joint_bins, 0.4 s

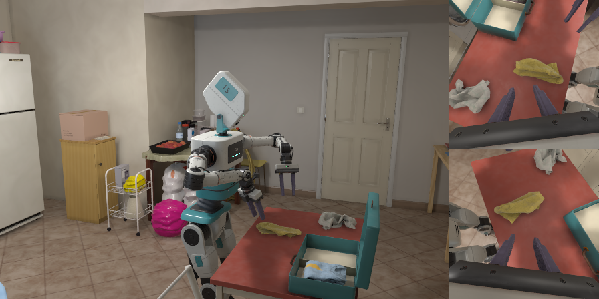R joints 85 70 -97 140 76 -59 9, 340 -153 151, 19 38 -91, 89 -45 0, 50. L joints 85 58 -85 126 85 -71 9, 411 142 191, 19 -32 -93, -86 -52 0, 50. Torso joints 389. Base. Camera 975 -1963 895, -41 89 -21, 91 42 0

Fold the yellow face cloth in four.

123 88 126 124 106 106 187 80 125 100 121 98 129 120 95 80 128 128 128 128
